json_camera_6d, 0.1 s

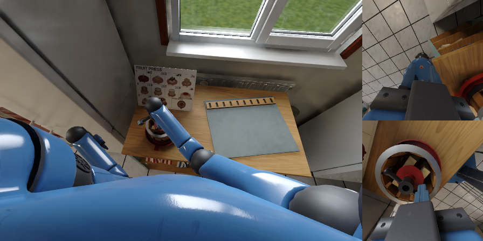R -120 38 823, 1 47 88, 59 71 -38, 0. L -451 170 801, 0 48 88, 67 -65 36, 36. Base. Camera 910, 0 -48 -88
{"right": {"position": [-0.120, 0.038, 0.823], "rotation": [0.806, -0.526, 0.273, 0.592, 0.710, -0.380], "gripper": 0.000}, "left": {"position": [-0.451, 0.170, 0.801], "rotation": [-0.743, -0.587, 0.322, 0.669, -0.650, 0.360], "gripper": 0.036}, "base": [0.000, 0.000, 0.000]}

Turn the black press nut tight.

{"right": {"position": [-0.157, 0.028, 0.828], "rotation": [0.768, -0.565, 0.301, 0.640, 0.674, -0.369], "gripper": 0.000}, "left": {"position": [-0.451, 0.170, 0.801], "rotation": [-0.743, -0.587, 0.323, 0.670, -0.650, 0.360], "gripper": 0.036}, "base": [0.000, 0.000, 0.000]}
